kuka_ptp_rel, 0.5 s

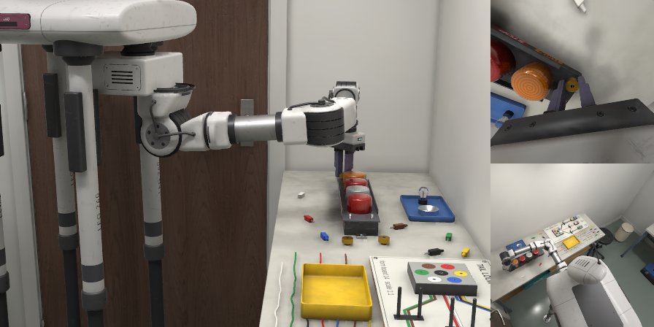R joints -1 94 -87 97 -85 93 -138, 582 400 914, 0 -1 -100, -83 56 -1, 23. Torso joints 607. Base. Camera 906 -1405 1389, -31 92 -24, 95 32 0

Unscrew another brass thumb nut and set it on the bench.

PTP_REL {A1 0.14, A2 -0.13, A3 0.13, A4 0.15, A5 0.00, A6 0.09, A7 -8.14}
GRIP(38.2)
